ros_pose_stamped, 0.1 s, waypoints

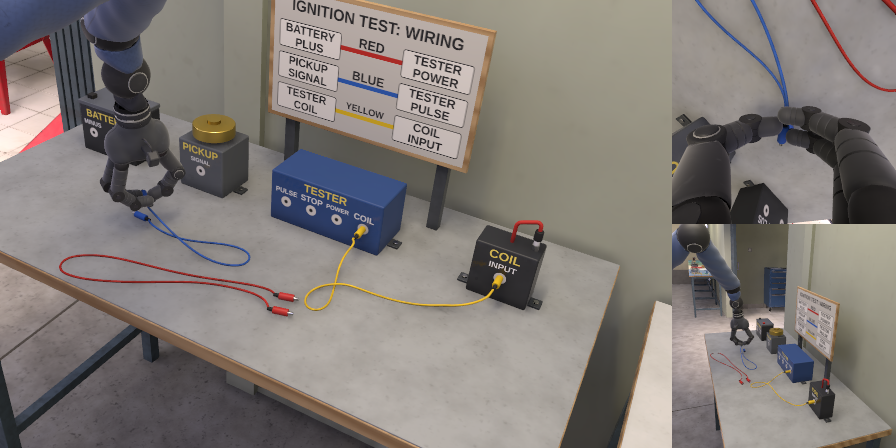R 450 -694 62, 11 -7 -99, -22 97 -10, 0, tips 0 -13 159, 15 2 158, -15 13 161. Base. Camera -716 -642 778, 78 -29 -55, -30 -95 8
pose: {position: {x: 0.4499, y: -0.6937, z: 0.0624}, orientation: {x: -0.113, y: 0.991, z: -0.042, w: 0.053}}
gripper: {position: 0.0000}
thumb: {thumb_x: 0.0000, thumb_y: -0.0133, thumb_z: 0.1587}
index: {index_x: 0.0152, index_y: 0.0021, index_z: 0.1578}
middle: {middle_x: -0.0152, middle_y: 0.0135, middle_z: 0.1610}
base: {forward: 0.0000, left: 0.0000, turn_left: 0.000}

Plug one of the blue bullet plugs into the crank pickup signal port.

pose: {position: {x: 0.4734, y: -0.7138, z: 0.0820}, orientation: {x: 0.147, y: 0.988, z: -0.029, w: 0.048}}
thumb: {thumb_x: 0.0000, thumb_y: -0.0033, thumb_z: 0.1527}
index: {index_x: 0.0152, index_y: -0.0019, index_z: 0.1558}
middle: {middle_x: -0.0152, middle_y: 0.0026, middle_z: 0.1553}
base: {forward: 0.0000, left: -0.0001, turn_left: 0.000}
